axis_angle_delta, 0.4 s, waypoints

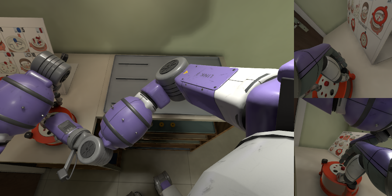R 412 180 73, 44 51 -74, 81 14 57, 29, tips 16 26 123, 24 70 126, 7 70 125, -10 40 66. L 524 157 68, 0 2 -100, -38 -92 -2, 19, tips 15 -29 125, 23 -64 126, 6 -63 126, -10 -40 66. Base. Head -29 60. Camera 129 -33 534, 44 -25 -86, -49 -87 0

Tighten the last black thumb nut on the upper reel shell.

right position: -0.1 0.0 -1.0; rotation: -0.82 0.55 0.15 0.7; gripper: 5.5; thumb: -0.7 -2.6 0.1; index: 0.1 -0.1 0.0; middle: 0.0 -0.1 0.0; ring: 0.0 0.0 0.0
left position: 0.1 0.1 -0.1; rotation: 0.00 0.00 -1.00 30.3; gripper: 0.1; thumb: 0.1 -1.4 -0.5; index: 0.0 0.4 -0.2; middle: 0.0 0.4 -0.3; ring: 0.0 0.0 -0.4
base: 0.0 0.0 0.0
head: -0.1 -0.1
